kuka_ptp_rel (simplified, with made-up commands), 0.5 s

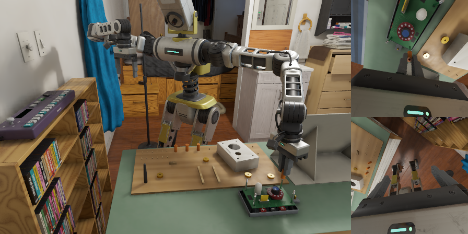R joints 110 41 -85 123 -68 96 -96, 320 -118 327, 0 0 -100, 0 -100 0, 110. L joints 57 90 -77 72 -88 74 -48, 307 635 107, -7 4 -100, -51 -86 0, 12. Torso joints 421. Base. Camera 1013 748 569, -71 -58 -40, -63 78 0

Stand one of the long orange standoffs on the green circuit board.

R: PTP_REL {A1 0.00, A2 -0.06, A3 -0.01, A4 -0.06, A5 0.00, A6 0.01, A7 0.00}
L: PTP_REL {A1 -1.09, A2 -0.85, A3 -0.81, A4 -1.04, A5 0.52, A6 -1.84, A7 -0.31}
L: GRIP(8.8)
